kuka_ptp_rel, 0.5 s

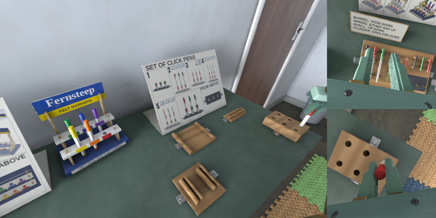R joints 82 112 -82 72 118 -71 31, 275 -804 112, 22 -27 -94, -76 -64 0, 13. L joints 105 100 -65 127 128 -107 62, 416 443 242, 42 0 -91, 0 -100 0, 26. Torso joints 206. Base. Head -33 37. Camera 199 -48 483, 67 -44 -60, -55 -84 0

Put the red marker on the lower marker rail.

R: PTP_REL {A1 -1.72, A2 1.65, A3 11.70, A4 1.57, A5 1.88, A6 -12.15, A7 5.06}
R: GRIP(0.0)
L: PTP_REL {A1 0.09, A2 -0.01, A3 0.19, A4 -0.04, A5 0.24, A6 -0.24, A7 0.10}
SET_torso({t1 -1.0})
